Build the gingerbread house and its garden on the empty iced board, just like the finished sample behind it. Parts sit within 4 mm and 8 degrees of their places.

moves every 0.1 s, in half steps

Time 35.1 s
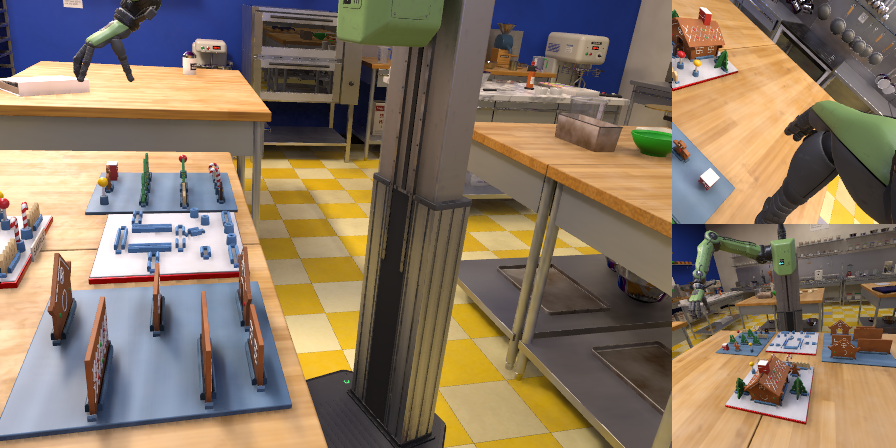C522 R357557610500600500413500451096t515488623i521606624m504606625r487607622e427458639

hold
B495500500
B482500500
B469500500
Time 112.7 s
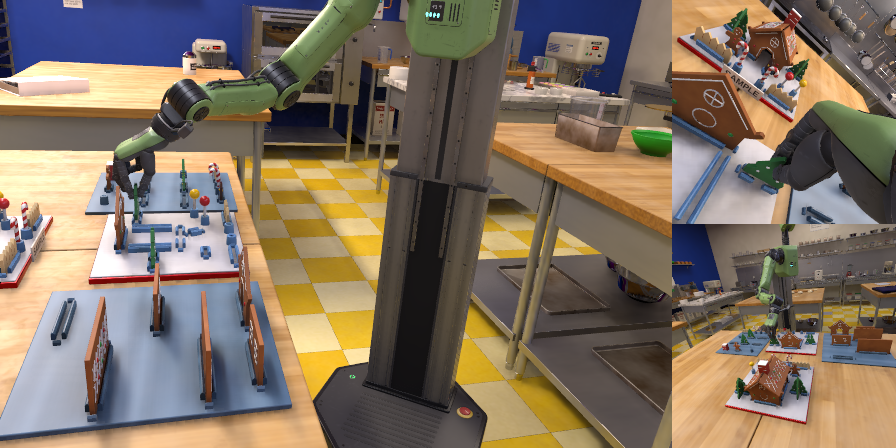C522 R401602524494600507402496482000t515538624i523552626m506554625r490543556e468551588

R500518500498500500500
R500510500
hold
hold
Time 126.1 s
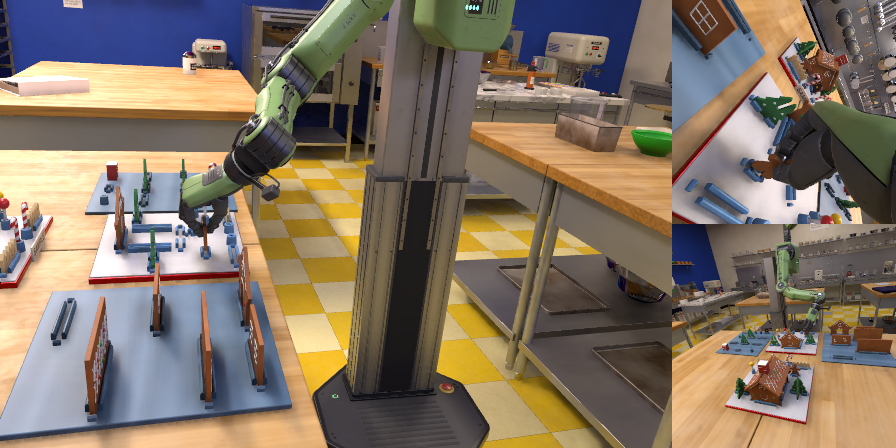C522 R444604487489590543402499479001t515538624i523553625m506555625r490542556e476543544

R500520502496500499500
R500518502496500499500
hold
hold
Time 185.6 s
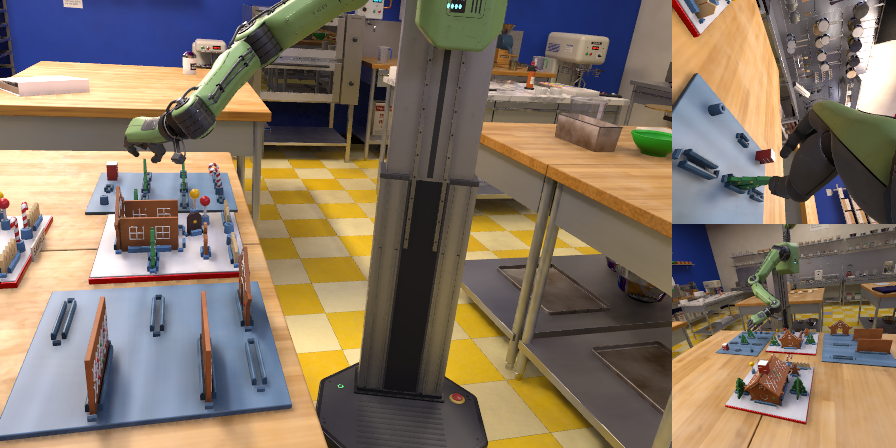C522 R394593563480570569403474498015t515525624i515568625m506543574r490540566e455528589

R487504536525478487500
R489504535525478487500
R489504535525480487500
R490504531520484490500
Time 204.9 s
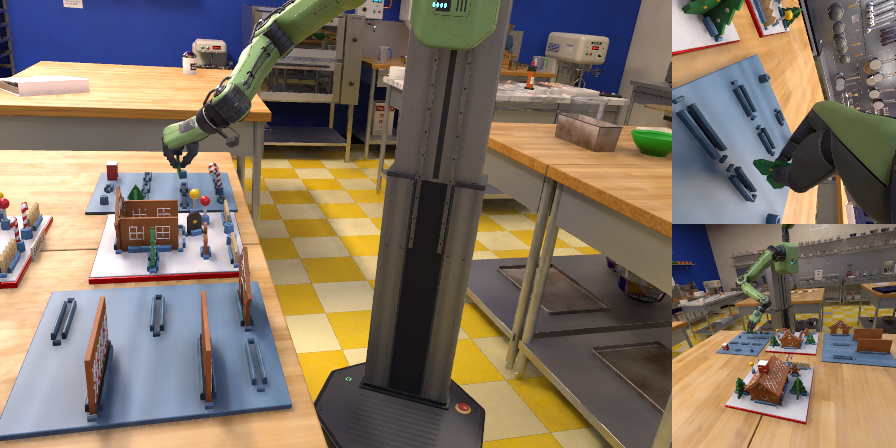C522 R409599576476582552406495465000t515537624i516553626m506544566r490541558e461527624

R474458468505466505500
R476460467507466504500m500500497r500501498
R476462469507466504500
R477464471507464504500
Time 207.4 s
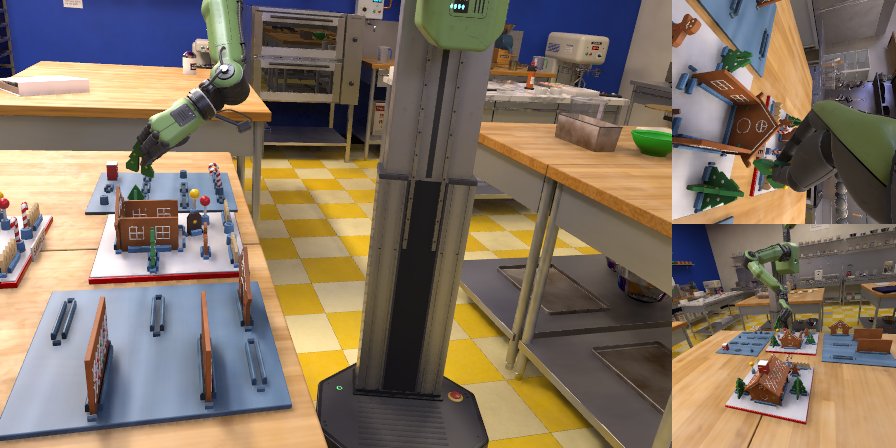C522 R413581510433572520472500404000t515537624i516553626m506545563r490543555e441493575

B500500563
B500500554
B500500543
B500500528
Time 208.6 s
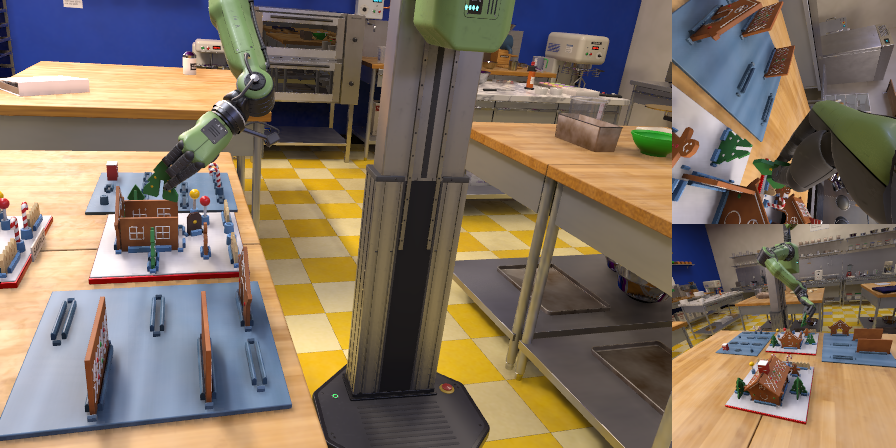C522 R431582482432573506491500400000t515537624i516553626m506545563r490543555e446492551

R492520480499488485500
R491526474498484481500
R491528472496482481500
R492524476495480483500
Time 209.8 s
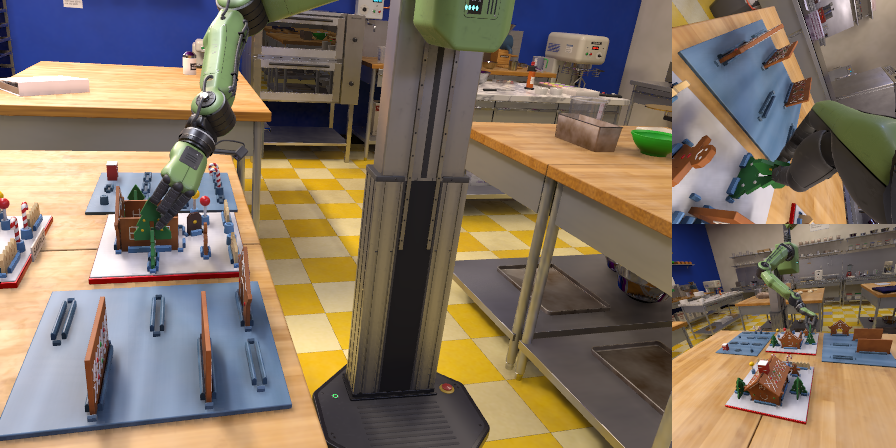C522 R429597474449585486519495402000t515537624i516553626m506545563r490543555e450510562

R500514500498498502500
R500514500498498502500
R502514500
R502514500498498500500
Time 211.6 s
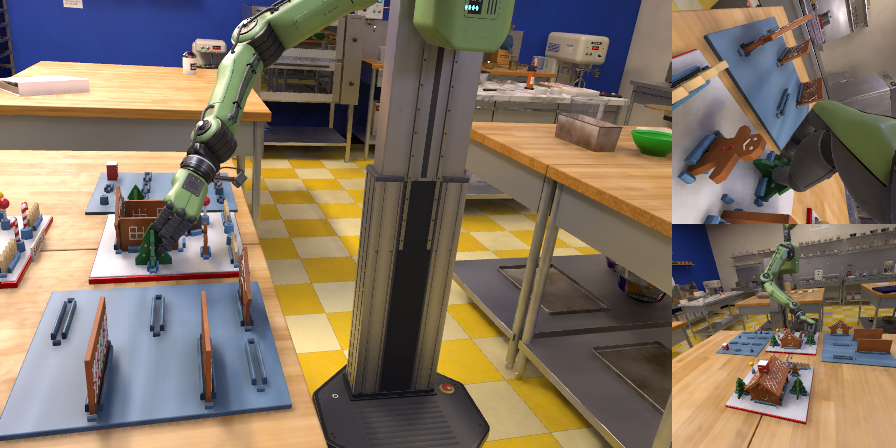C522 R429609474448584481522492403000t515537624i516553626m506545563r490543555e458526564

R500500500t501506498i501494498
Rt501500500i500499500
Rt500498500i500502500
Rt500497500i500503500
Rt500497500i500504500
Rt500493500i498510500m500500502r500499503
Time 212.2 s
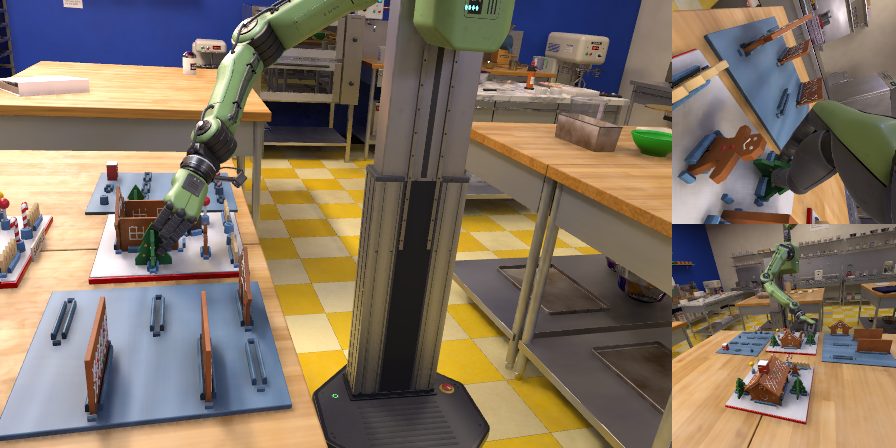C522 R429609474448584481521492403002t515534624i516556626m506545563r490543555e458526564

Ri498510500m500497504r500499505
Rt500496500m500500505r500499506
Ri500503500m500498506r500499506
Rm500500507r500499505
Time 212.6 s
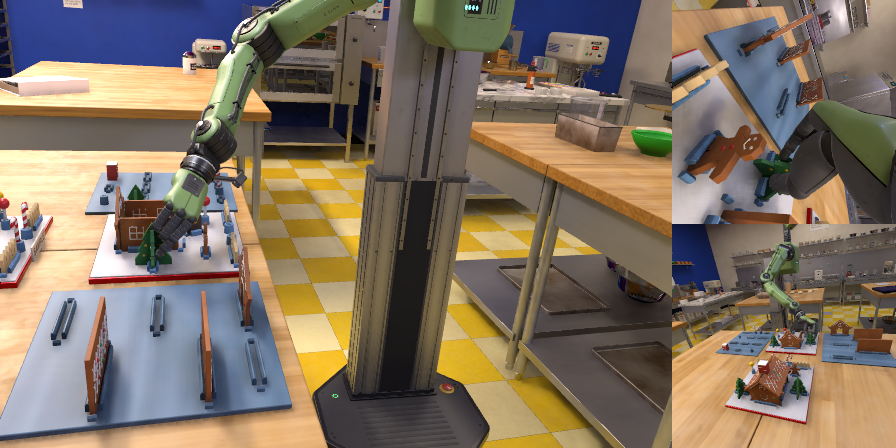C522 R429609474448584481521492403011t515528624i515566626m507544568r490541562e458526564

Rr500499504
hold
R500490500m500501502
R500474500502498500500
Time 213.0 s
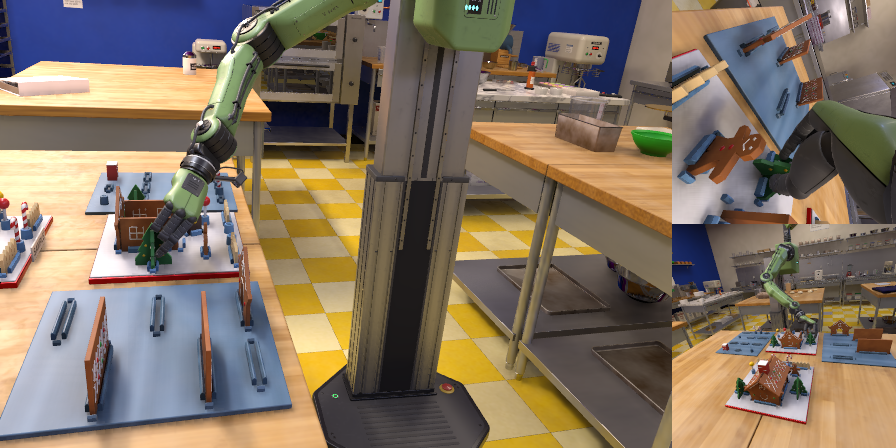C522 R429608474449584481522492403011t515528624i515565626m507543573r490540566e457526564

R500462500
R500454500504500499500
R500452500504502499500
R500454500506502499500
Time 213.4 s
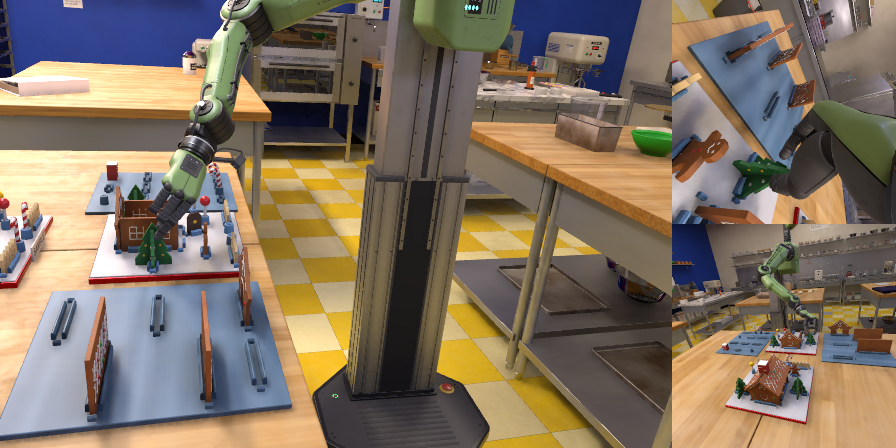C522 R428599474449584484522494403012t515528624i515565626m507544574r490540566e451513563

R502460500506504499500
R502468498506504501500
R502480498
R500490500502500500500
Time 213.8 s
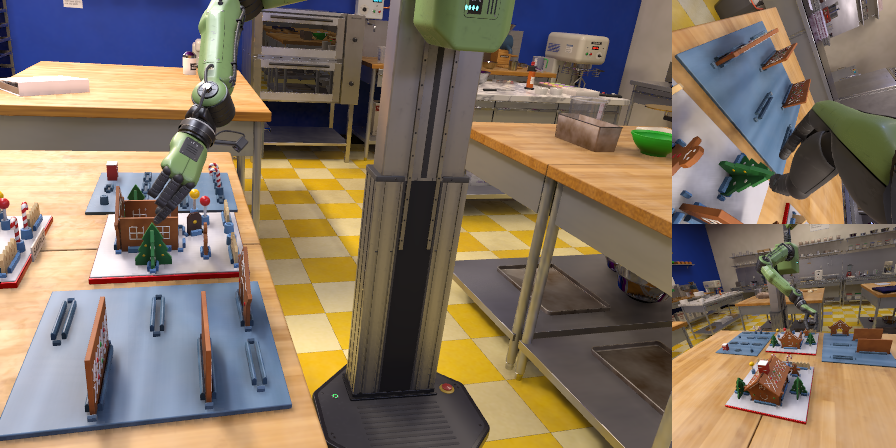C522 R429592474448585488520498402012t515528624i515565626m507544574r490540566e447502558

hold
hold
hold
Rt500499500i500502500m499500501
Rt500491502i500512502m499501511
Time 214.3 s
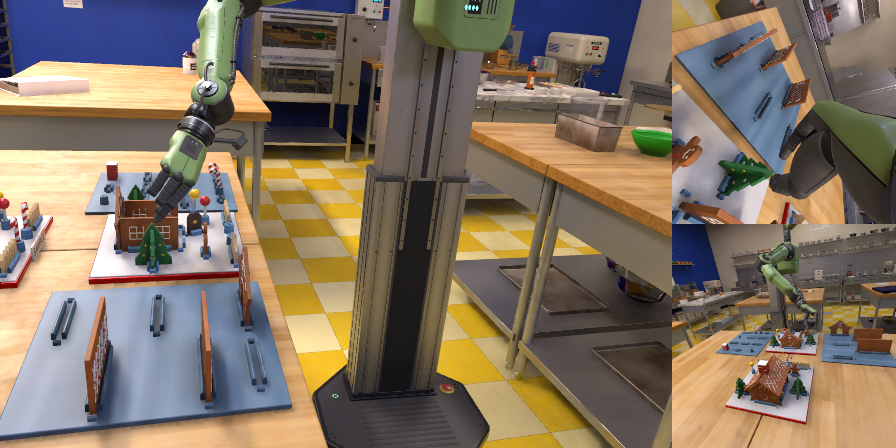C522 R429592474448585488520499402012t515528624i515566626m506544574r490540566e447501557

Rt500477502i501525502m498513534
Rt500467499i504532499m498543547
Rt501469497i506526497m499557538
Ri507516496m502544516
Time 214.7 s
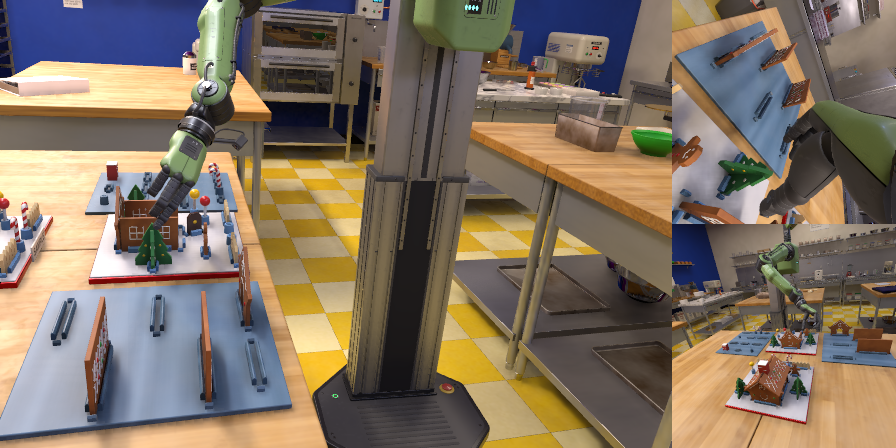C522 R428592474448585488520499402077t515497625i519598626m504580624r490540566e447501557

Rt500491498m502525502
Rm502511499
hold
hold
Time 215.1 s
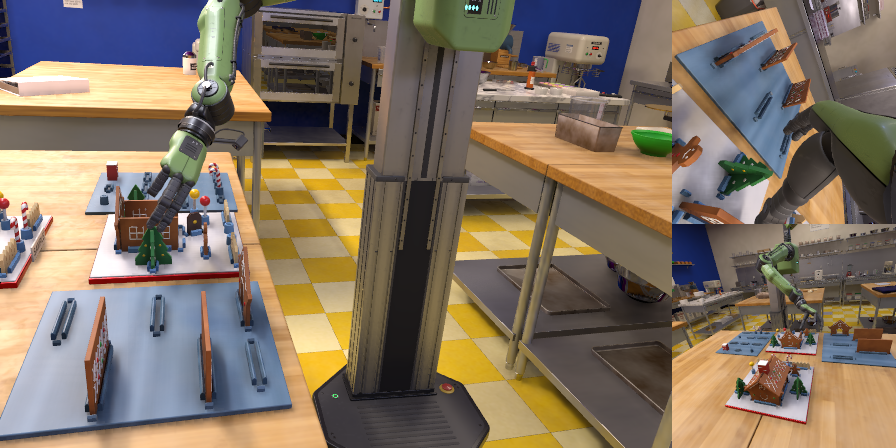C522 R429592474448585488520499402096t515488623i523606624m506606625r490540566e447501557

R504500499498506500500t500508502i500487502m500491500
R507498495494512499500t500512501i500483501m500488500
R512496490490520498500t500513501m500488500
R515494487488526498500t500511500i500489500m500488500
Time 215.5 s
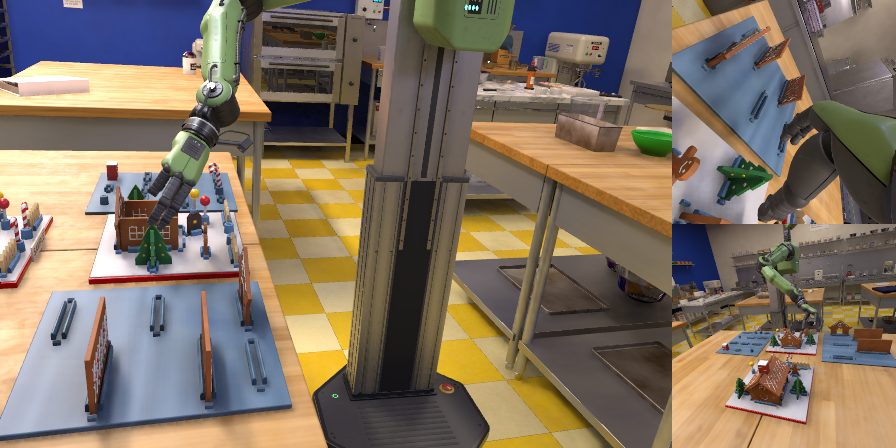C522 R430592473448585490511495401078t515499625i523590625m506595625r490540566e448504558

R517496487488532498500t500511500i500487500m500488500
R517496485489534496500t500512500i500487500m500488500
R518494483487532493500t500511500i500488500m500488500
R518494481487532491500t500510500i500490500m500488500
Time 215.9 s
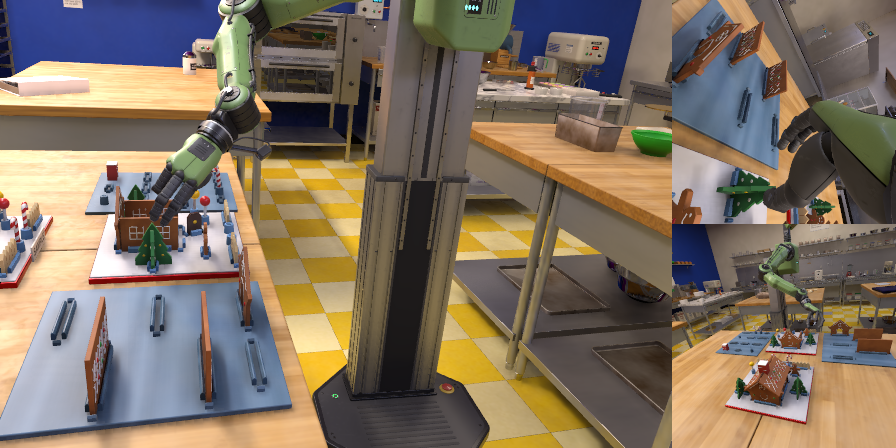C522 R433591470449586494487486402050t515512625i523575625m506580625r490540566e452515560

R516494483489534492500t500510500i500495500m500488500
R516494483490532490500t500510500i500496500m500495500
R516492483490532490500t500501500i501500500m500498500
R516492483490532488500t500503499i500496499m500497499
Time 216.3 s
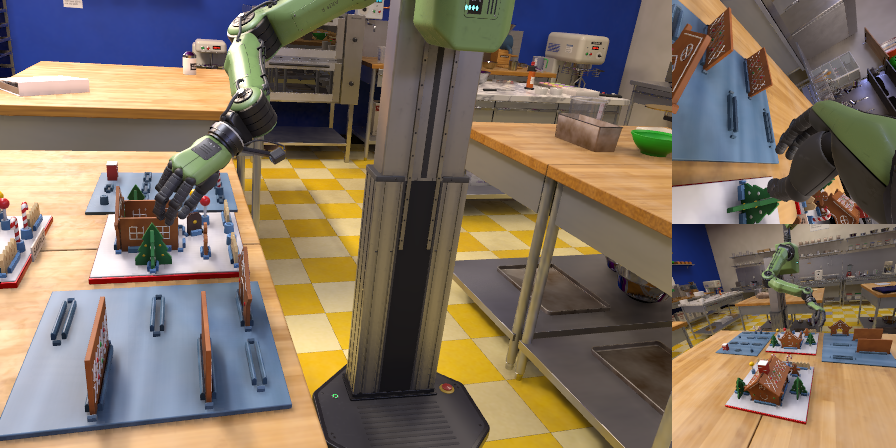C522 R437590467455589499462480410032t515523625i524569625m506571625r490540566e457525558

R517492485488532487500t500503500i500499500m500497500
R515492485488532487500t500504500i500499500m500499500
R515494485490532488500t501507499i500498500m500498499r500500498
R515494485491530486500t500501500i500499500m500499500r500500501
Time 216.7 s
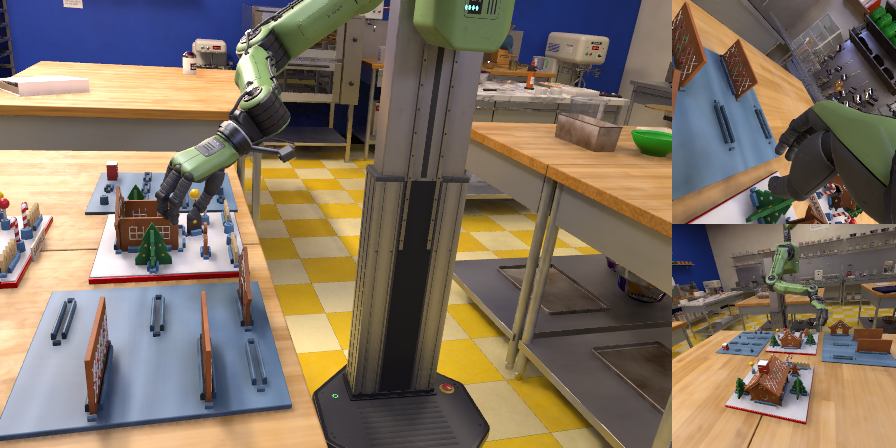C522 R441589463464593501440478423026t515526624i524567625m506568625r490540565e463532554

R517494485491530486500i500501500r500500501
R515492485491532486500m500501501
R515492485491532486500
R517494485491532486500
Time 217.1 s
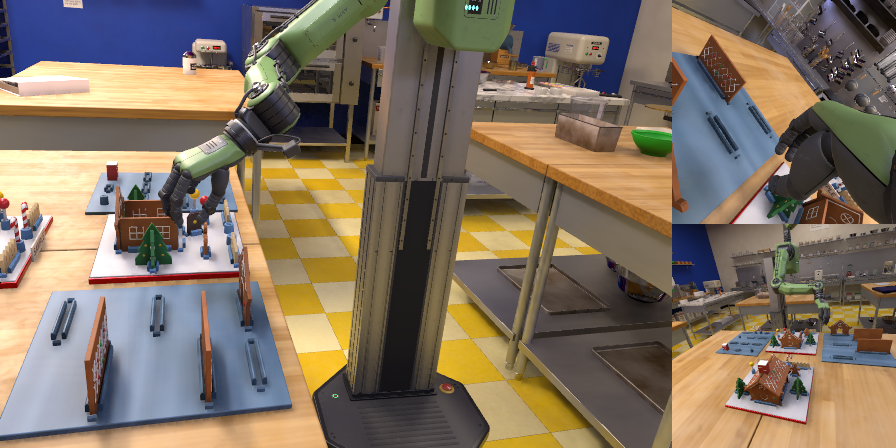C522 R445587460475597502421480442027t515526624i524568625m506568625r490540566e468537548

R517494485492532486500
R518492483494532487500
R518492483494532487500
R518494483494532487500
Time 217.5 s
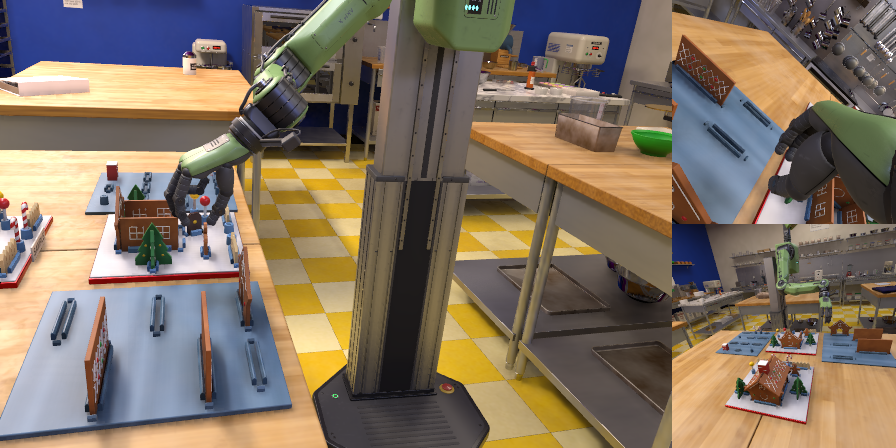C522 R449586456485599501408487463027t515526624i524568625m506568625r490540566e474540540

R520494483496530487500
R520494483496528487500
R515494487498524489500
R510496492500516492500
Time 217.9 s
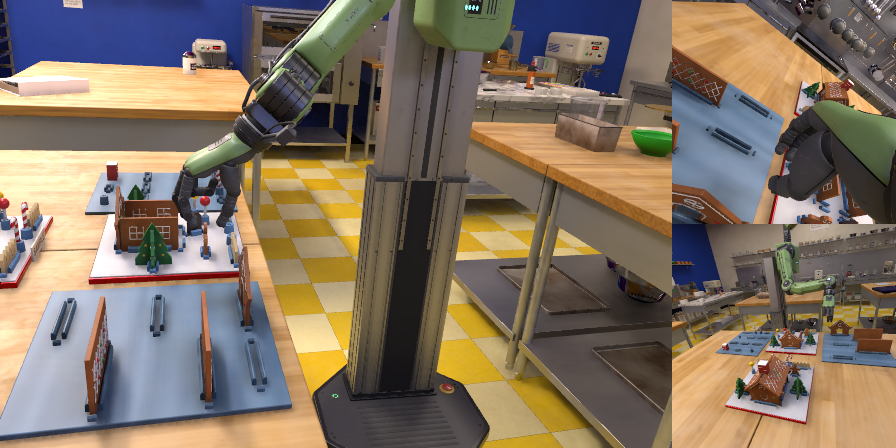C522 R453585453495600501401495484027t515526624i524568625m506568625r490540566e480541532

R505498495
hold
R500498500500500500500
hold
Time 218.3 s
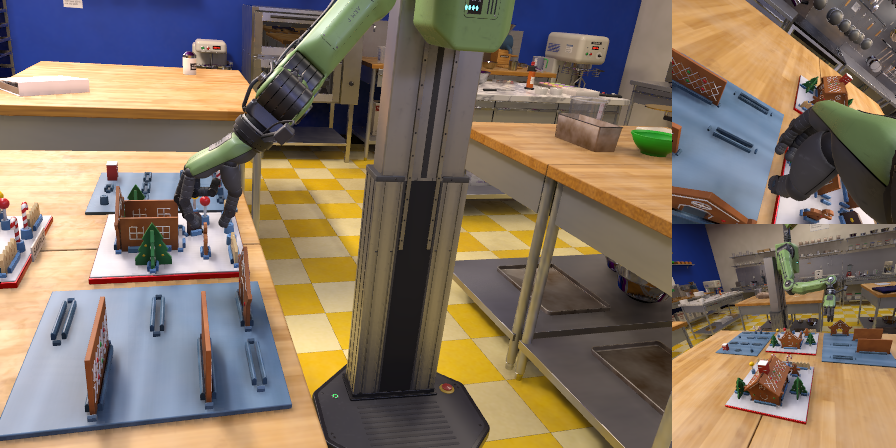C522 R454585452497600501401497487027t515526624i524568625m506568625r490540566e480541530

B500500502
B500500511
B500500527
B500500539
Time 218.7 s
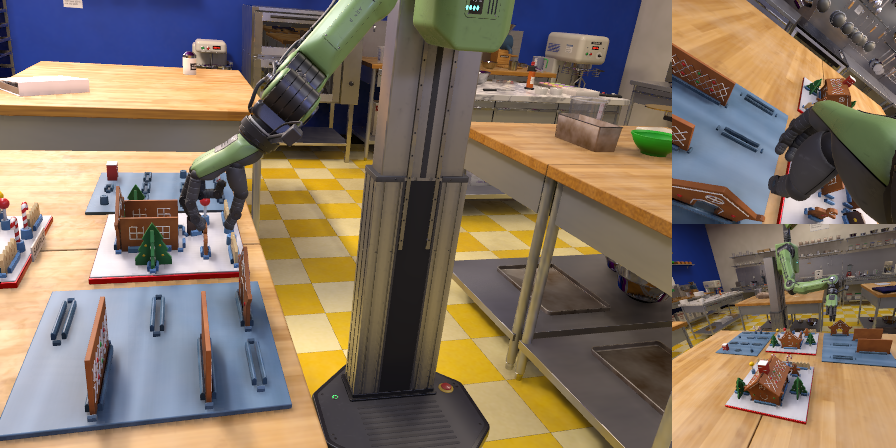C522 R458585448497600501401497483027t515526624i524568625m506568625r490540566e483541527

R504498499 B500500538
B500500525
R500500502
hold
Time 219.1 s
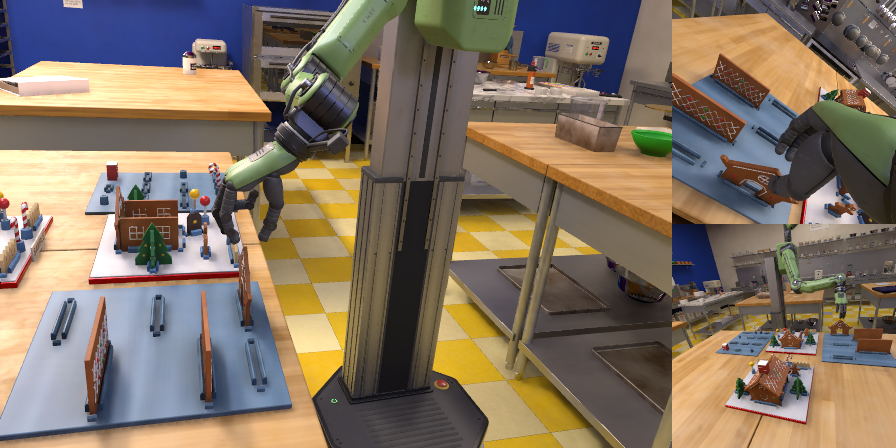C522 R471585440497600501403497476027t515526624i524568625m506568625r490540566e488541521

hold
hold
R502500498
hold
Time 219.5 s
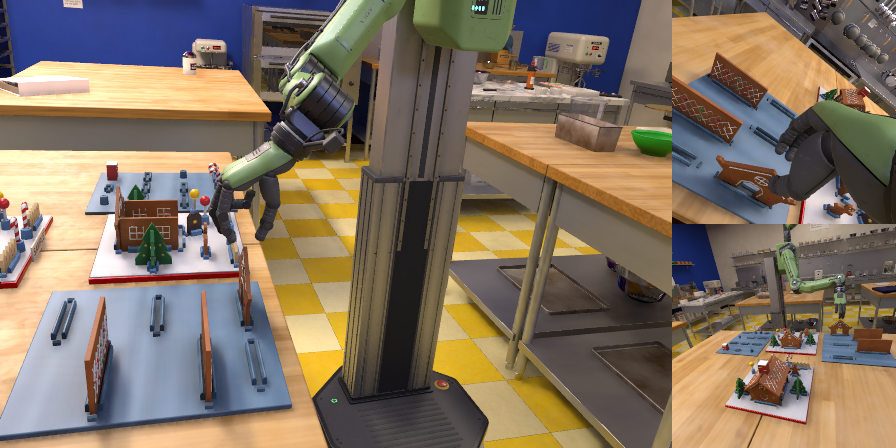C522 R470585441497600501403497476027t515526624i524568625m506568625r490540566e488541521

hold
hold
R498510502502500498500
R496522501505500497500
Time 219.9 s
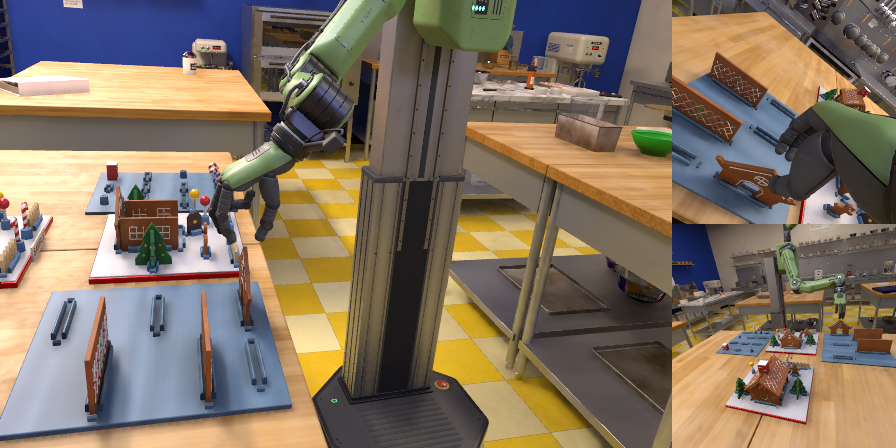C522 R469586441497600501403497476027t515526624i524568625m506568625r490540566e488541521

R498532500
R500536500498498498500
R500534502496498497500
R500526502
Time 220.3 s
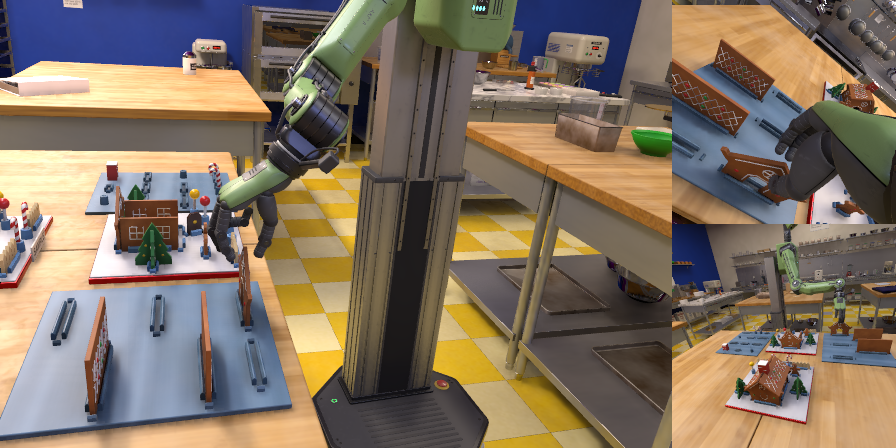C522 R469593441499600502403499475027t515526624i524568625m506568625r490540566e489542521

R500514502
R500504500498500500500
hold
hold
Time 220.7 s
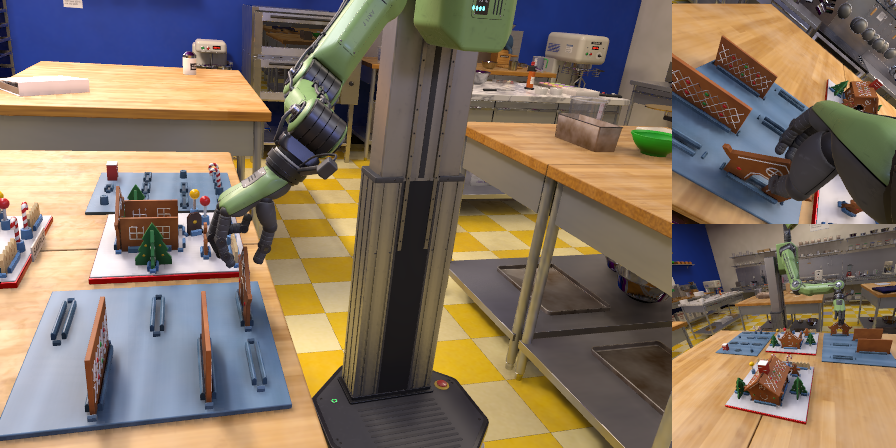C522 R469595441500600500403500475027t515526624i524568625m506568625r490540566e489543522

Rt500504500i500497500m500495500
Rt500505500i500496500
Rt500505500i500496500m500494500
Rt500504500i500496500m500494500
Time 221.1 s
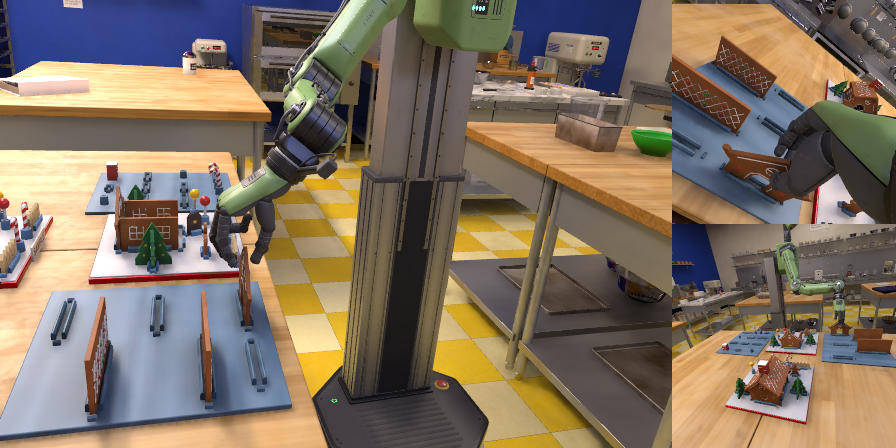C522 R469595441500600500403500475017t515531624i524564625m506562626r490540566e489543522

Rt500504500i500496500m500494500
Rt500504500i500496500m500494500
Rt500504500i500495500m500494500
Rt500504500i500495500m500494500
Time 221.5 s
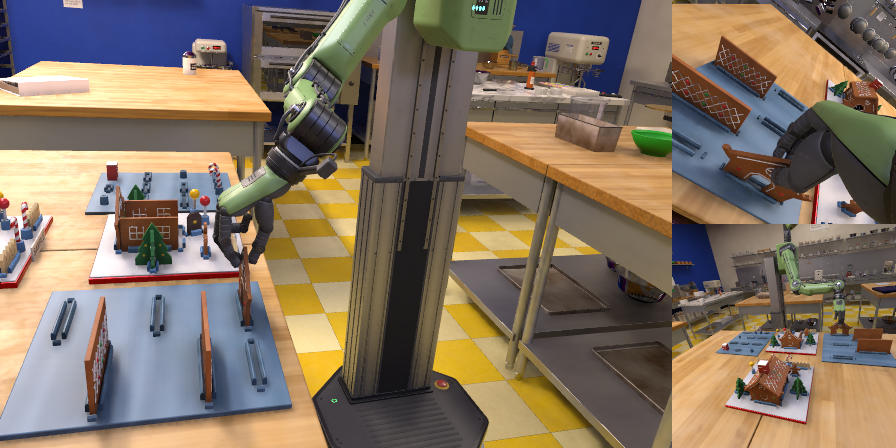C522 R469595441499600500403500475007t515535625i524559625m506555626r490540566e489543522

R502500500t500505500i500495500m500495499
Rt499500500i500495500m500499499
Ri500495500
Rt500503499i500497500m500498499
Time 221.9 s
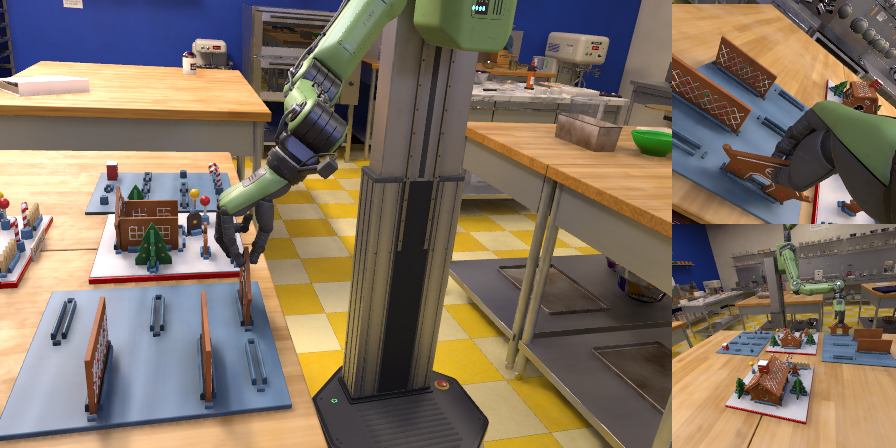C522 R469595441500600500403500475004t515534625i524554626m507554625r490540566e489543522

Rt501512497i499498499m499494498r500500499
Rt502519493i498495497m499491496r500500497
R500498500t502523491i498492496m499489495
R500488500t502521492i498491496m499489494r500500497
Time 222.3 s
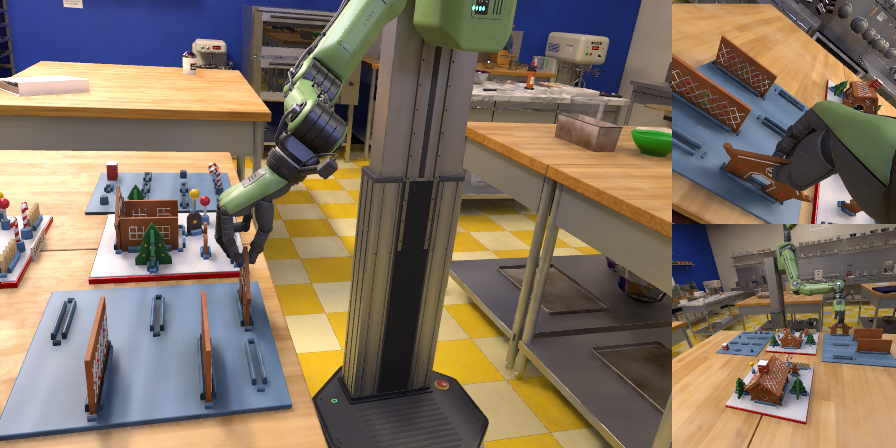C522 R469594441499600501403500475001t515538624i524554625m507553626r490540564e490543522

R502474498502500502500r500500497
R510462500502498502500r500500497
R522456502501492504500r500500497
R540454506501480504500
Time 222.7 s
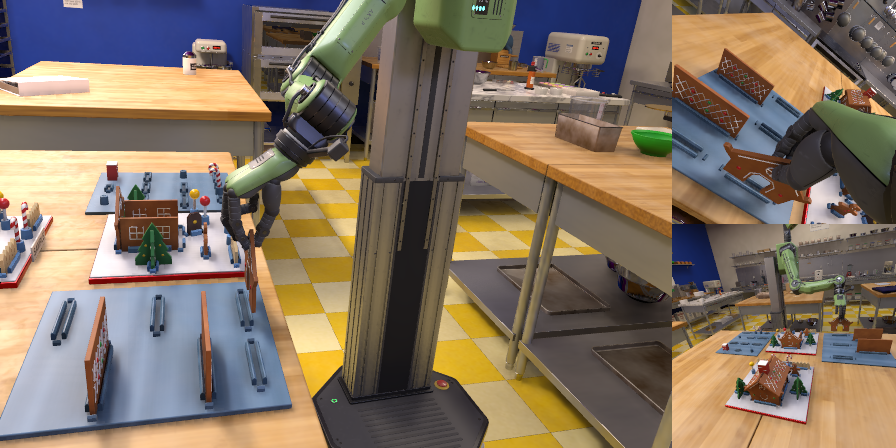C522 R472586441497600501404497471001t515538624i524554625m506553626r490540560e488542522

R555454511501470504500m499489494r500501497
R565454513501464504500
R569456513501464504500
R569458513499464504500r500501498
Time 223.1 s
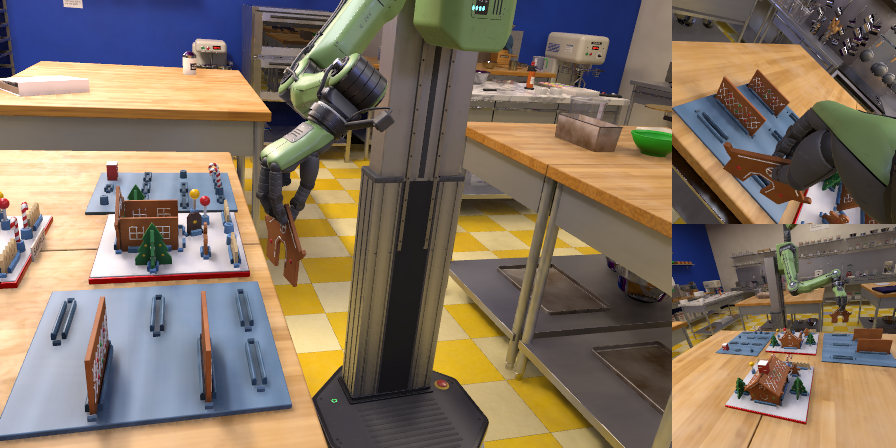C522 R486576444493600500415494447001t515538624i524554625m506553625r490541557e487543526

R563460512499466504500
R549468510500474502500
R533480507500482502500
R518490501500490500500
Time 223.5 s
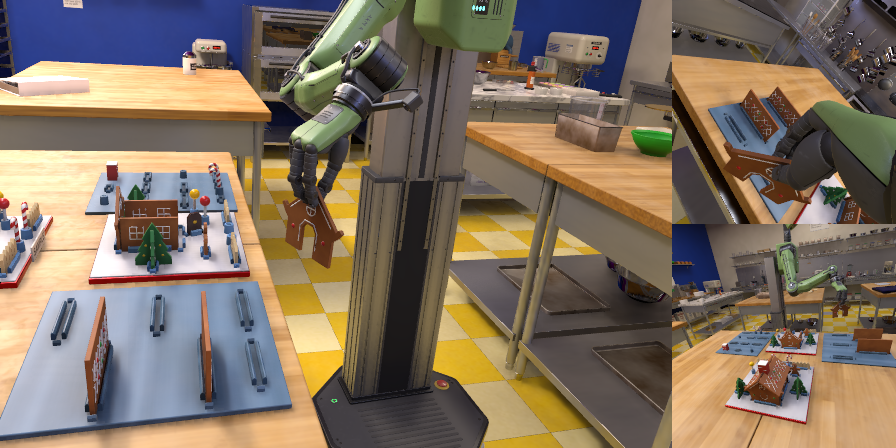C522 R495570446491600498426492433001t515538624i524554625m506553625r490542556e487545529

hold
hold
hold
B500500499
B500500493
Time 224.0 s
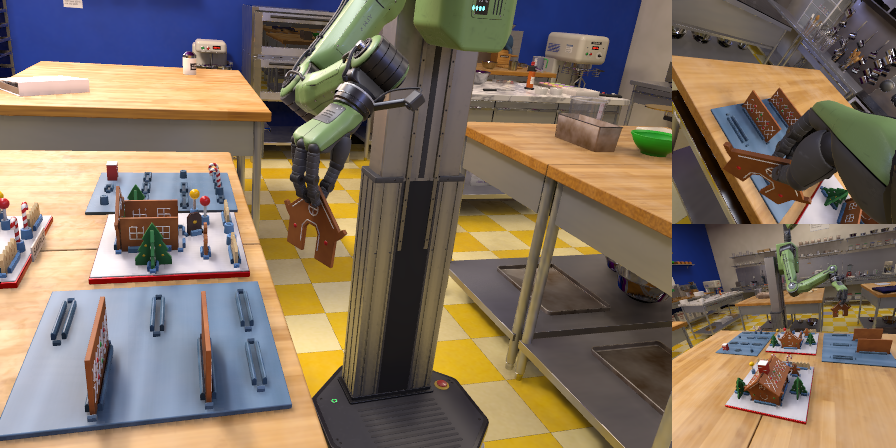C522 R495570446491600498427492433001t515538624i524554625m506553625r490542556e488545529

B500500480
R498500502 B500500465
R497500504500500500500 B500500452
R497500504 B500500442
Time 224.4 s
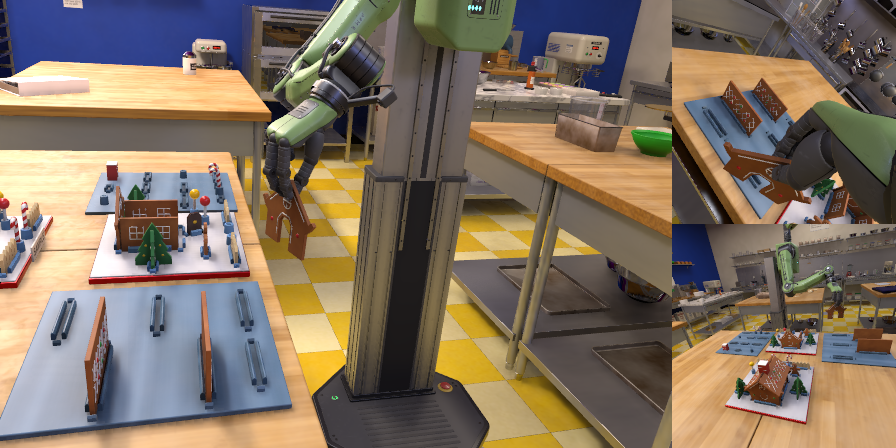C522 R482570453491600499421492440001t515538624i524554625m506553625r490542556e482545536

B500500433
B500500428
B500500426
B500500427
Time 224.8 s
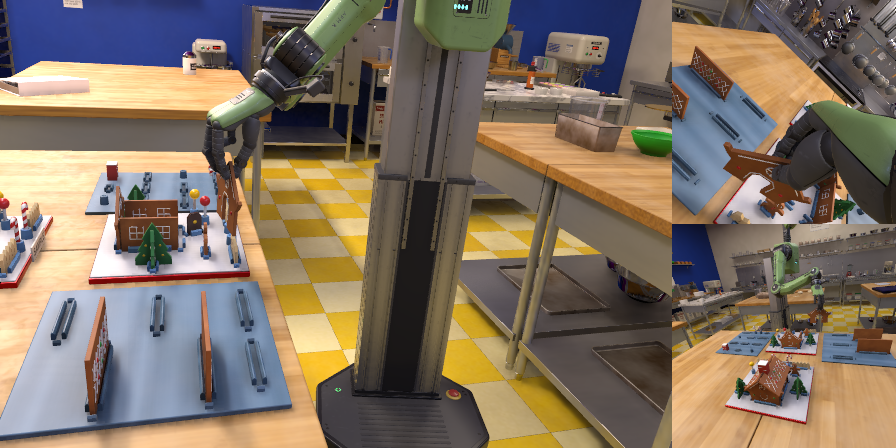C522 R455571474491600501410492458001t515538624i524554625m506553625r490542556e473545556

R500498502 B500500430
B500500436
R500498500 B500500446
B500500457
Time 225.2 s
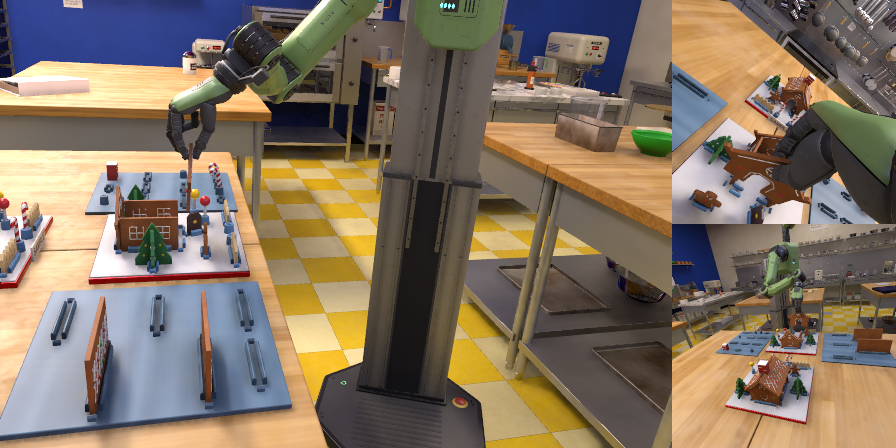C522 R435570498491600503403492476001t515538624i524554625m506553625r490542556e468545575

B500500469
R502500498 B500500484
R503500496
hold
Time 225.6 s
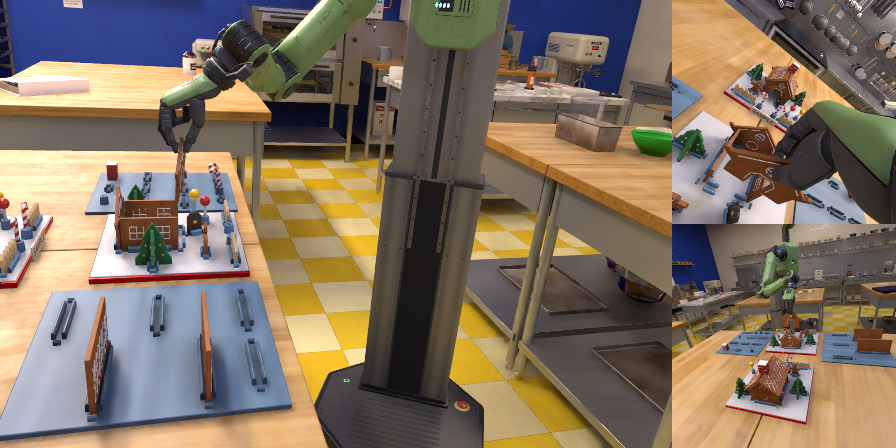C522 R429571506492600503402493482001t515538624i524554625m506553625r490542556e467545580

hold
Rt501520493m499488494r500501500
R500498502
hold
